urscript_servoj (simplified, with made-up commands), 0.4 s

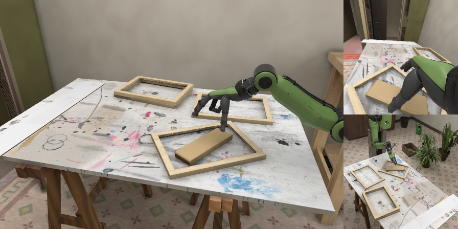R joints 9 5 114 -74 41, 563 -171 117, 31 32 -89, 84 -53 11, 96, tips 15 -12 123, 23 105 125, 7 106 126, -10 40 66. Torso joints 689. Camera 488 610 546, 22 -86 -47, -97 -25 0
servoj([0.1648, 0.0801, 1.9888, -1.2951, 0.7125])
rq_move(0)
set_thumb([0.015, -0.012, 0.123])
set_index([0.023, 0.105, 0.125])
set_middle([0.007, 0.106, 0.126])
set_ring([-0.010, 0.040, 0.066])
set_torso([0.689])

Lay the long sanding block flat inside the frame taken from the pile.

servoj([0.1370, 0.0990, 2.1323, -1.3485, 0.7087])
set_thumb([0.015, -0.012, 0.124])
set_index([0.023, 0.106, 0.125])
set_middle([0.007, 0.107, 0.125])
